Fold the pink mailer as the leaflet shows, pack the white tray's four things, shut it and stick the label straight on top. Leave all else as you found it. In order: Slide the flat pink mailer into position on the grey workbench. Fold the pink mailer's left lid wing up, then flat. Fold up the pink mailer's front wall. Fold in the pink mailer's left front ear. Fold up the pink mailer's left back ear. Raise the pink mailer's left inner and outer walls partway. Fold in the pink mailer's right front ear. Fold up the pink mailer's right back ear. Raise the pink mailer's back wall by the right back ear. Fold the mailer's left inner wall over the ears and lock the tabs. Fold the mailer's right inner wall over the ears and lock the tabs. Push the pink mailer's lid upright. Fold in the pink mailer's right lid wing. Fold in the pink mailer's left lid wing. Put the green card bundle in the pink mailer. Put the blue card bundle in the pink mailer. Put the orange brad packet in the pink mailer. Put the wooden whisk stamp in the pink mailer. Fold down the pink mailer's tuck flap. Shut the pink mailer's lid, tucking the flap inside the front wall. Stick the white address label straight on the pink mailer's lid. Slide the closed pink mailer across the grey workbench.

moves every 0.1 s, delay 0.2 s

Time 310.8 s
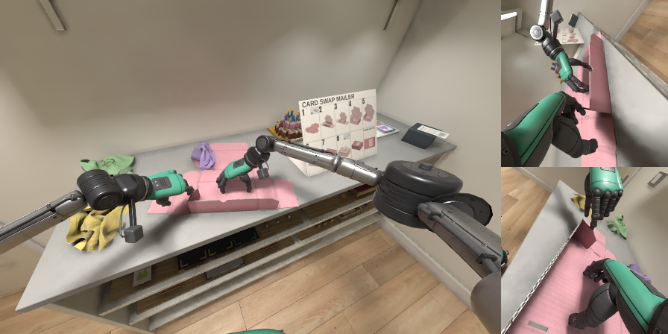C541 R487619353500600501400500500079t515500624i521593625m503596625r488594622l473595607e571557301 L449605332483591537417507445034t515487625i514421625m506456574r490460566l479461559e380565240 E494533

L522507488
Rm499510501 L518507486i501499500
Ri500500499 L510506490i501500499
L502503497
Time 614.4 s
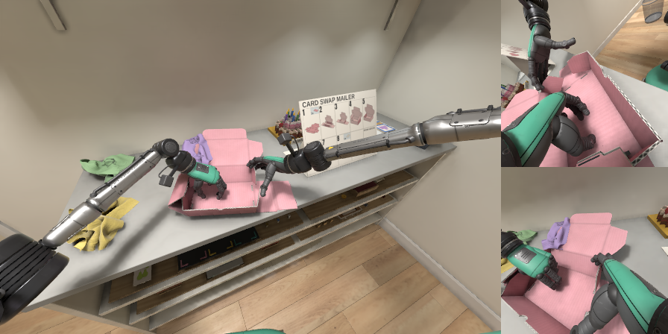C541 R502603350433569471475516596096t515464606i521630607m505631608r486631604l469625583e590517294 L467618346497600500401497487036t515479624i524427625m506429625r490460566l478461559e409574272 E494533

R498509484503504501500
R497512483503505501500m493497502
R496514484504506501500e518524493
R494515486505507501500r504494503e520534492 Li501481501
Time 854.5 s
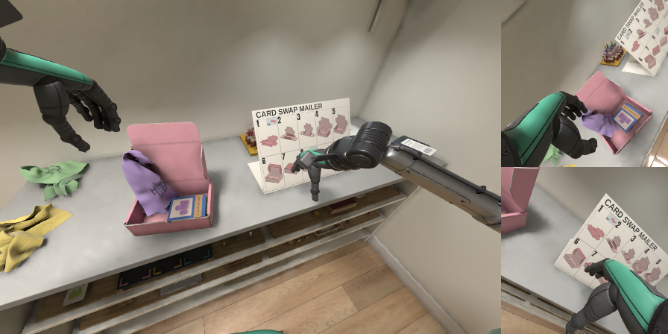C541 R539589336500600501472500596096t515489623i521604625m504605625r487605621l472604603e616560265 L432540317500600500490500401051t515486624i521420625m504419625r487419622l472417609e378543249 E494533

B515430509
B515427510
B515426510
R501500499 B515426510
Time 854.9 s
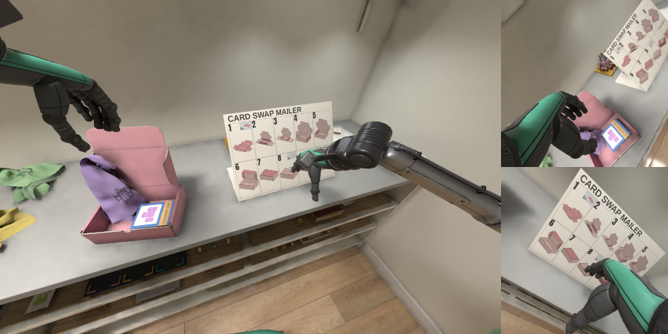C541 R539589336500600500472500596096t515489623i521604625m504605625r487605621l472604603e616560265 L432540317500600500490500401051t515486624i521420625m504419625r487419622l472417609e378543249 E494533

B515427509
B516427509
B515430509
B514433509
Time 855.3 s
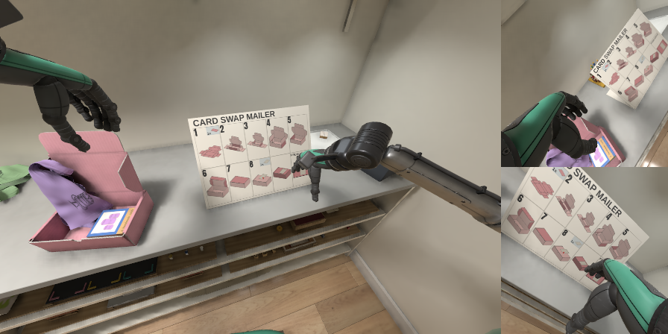C541 R539589336500600501472499596096t515489623i521604625m504605625r487605621l472604603e615560265 L432540317499600500490500401051t515486624i521420625m504419625r487419622l472417609e378543249 E494533

B513436508
B513440508
B511446507
B510451507
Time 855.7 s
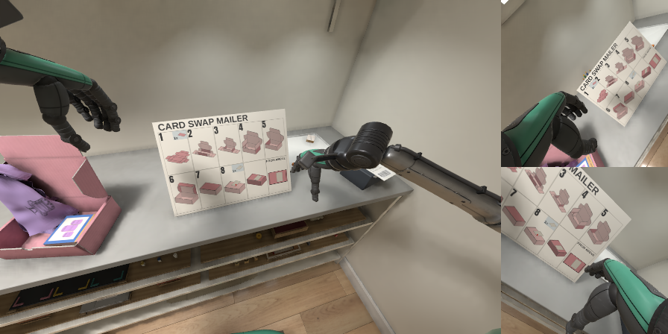C541 R539589336500600500472499596096t515489623i521604625m504605625r487605621l472604603e615560265 L432540317499600500490500401051t515486624i521420625m504419625r487419622l472417609e378543249 E494533

B509457506
B508464505
B506471503
B504478503
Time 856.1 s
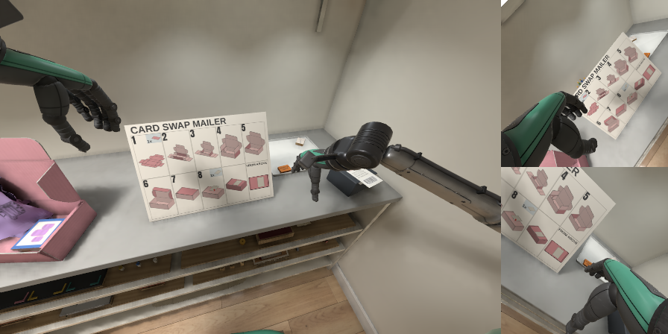C541 R539589336500600500472500596096t515489623i521604625m504605625r487605621l472604603e615560265 L432540317499600500490500401051t515486624i521420625m504419625r487419622l472417609e377543249 E494533

B502486502
B501494501
B505498501
B512497502
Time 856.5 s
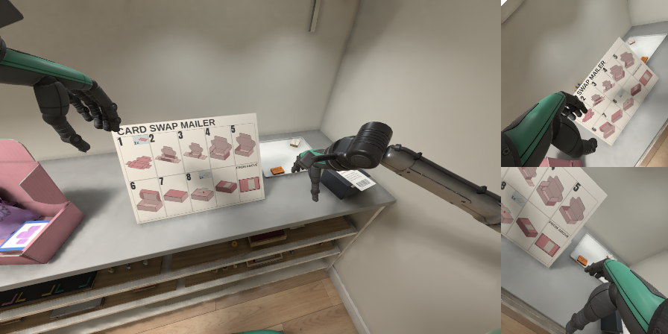C541 R539589336500600500472500596096t515489623i521604625m504605625r487605621l472604603e615560265 L432540317499600500490500401051t515486624i521420625m504419625r487419622l472417609e377543249 E494533

B521493504
B528491505
B533489506
B535489507
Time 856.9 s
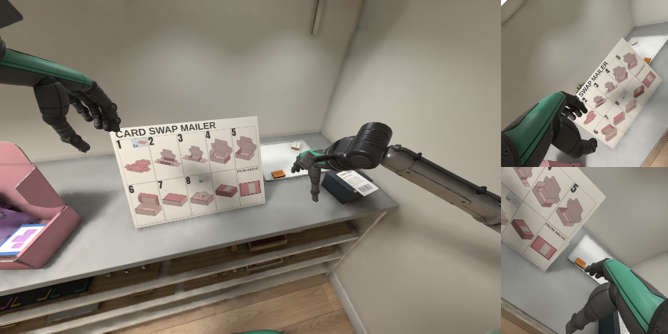C541 R539589336500600501472499596096t515489623i521604625m504605625r487605621l472604603e616560266 L432540317500600500490500401051t515486624i521420625m504419625r487419622l472417609e378543249 E494533

B534489507
B531491506
B525492505
B517495503
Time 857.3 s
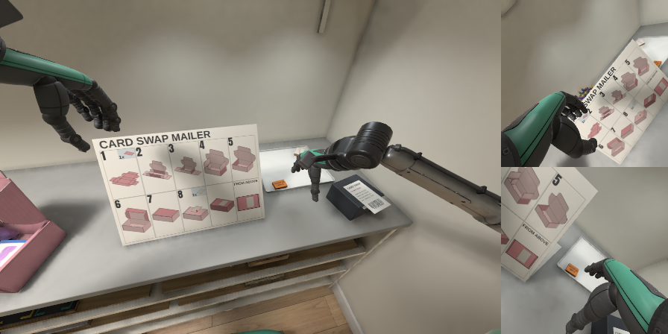C541 R539589336500600500472500596096t515489623i521604625m504605625r487605621l472604603e615560265 L432540317499600500490500401051t515486624i521420625m504419625r487419622l472417609e378543248 E494533

hold
hold
hold
hold
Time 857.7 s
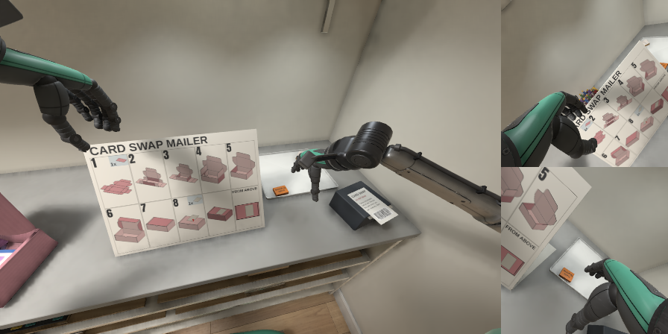C541 R539589336500600500472500596096t515489623i521604625m504605625r487605621l472604603e615560265 L432540317499600499490499401051t515486624i521420625m504419625r487419622l472417609e378543248 E494533

hold
hold
hold
hold
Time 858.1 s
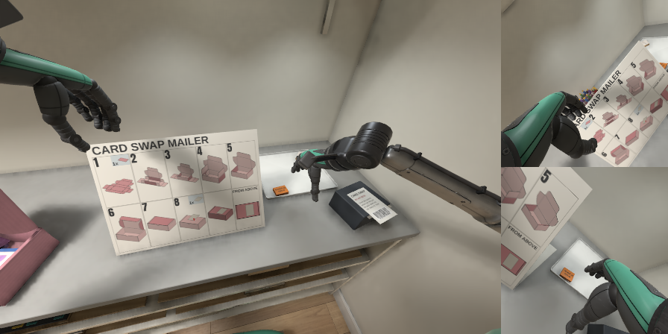C541 R539589336500600500472500596096t515489623i521604625m504605625r487605621l472604603e615560265 L432540317499600500490500401051t515486624i521420625m504419625r487419622l472417609e378543248 E494533

R497501507500492500500t500504501i500498501m500498500r500496500l500498501
R495504515500484500500t500510501i500492501m500492500r500490500l500494503
R495506520500480500500t500513501i500489500m500488500r500487500l500492504
R495505519500479500500i500490499m500488500r500488500
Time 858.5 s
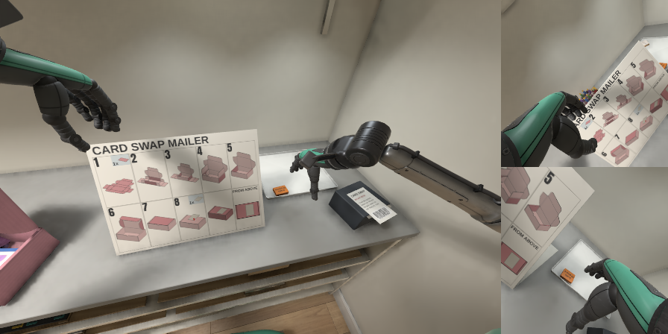C541 R538590339500600500462500592093t515493624i521600626m504602625r487600621l472601604e614561266 L432540317499600500490500401051t515486624i521420625m504419625r487419622l472417609e378543249 E494533

R495505518500479500500i500493499m500495500r500494500l500494503
R494504518500480500500i500496500m500495500r500497500l500498501
R494505517500480500500t500502498l500496501
R494505516501480500500t500505500i500494500m500495499l500497501
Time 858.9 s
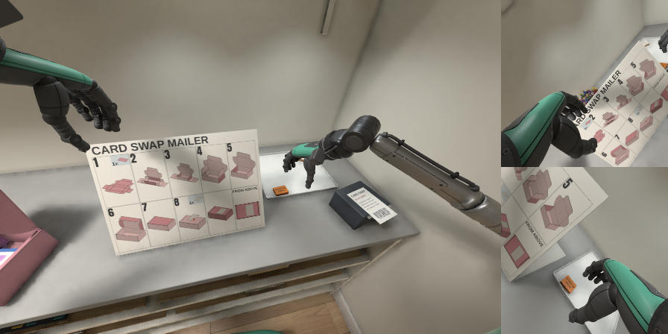C541 R536592346500600500436500577071t515504625i521589625m504591625r487589621l472593608e610563271 L432540317499600500490500401051t515486624i521420625m504419625r487419622l472417609e378543249 E494533

R495506513501480500500t500499500i500499500m500499500l500499500
R496506511500480500500t500500499i500501500l500499500
R496506509500480500500t500500499
R495506508500480500500t500501500l501499501
